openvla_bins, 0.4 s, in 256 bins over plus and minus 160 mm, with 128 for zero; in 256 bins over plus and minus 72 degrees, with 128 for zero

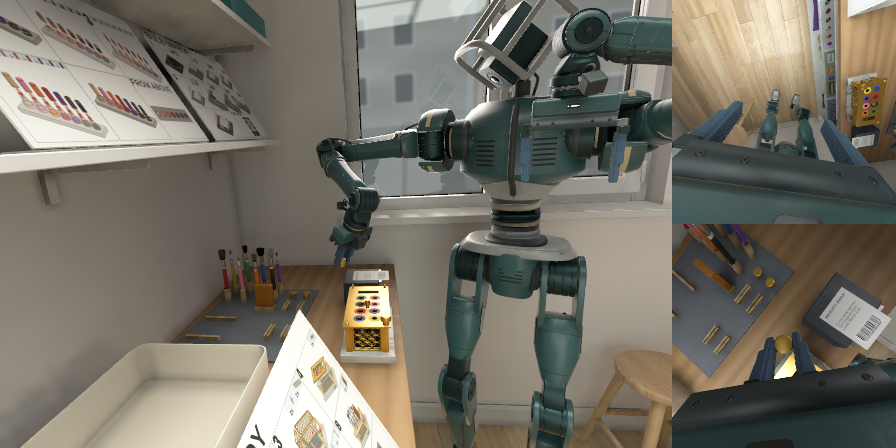R 17 103 998, -26 79 56, 75 -20 63, 23. L 382 -82 576, 6 97 24, -84 -8 54, 110. Base. Camera 517, -6 -97 -24

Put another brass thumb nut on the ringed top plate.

185 139 117 128 131 128 0 128 128 128 128 128 128 255 128 128 128
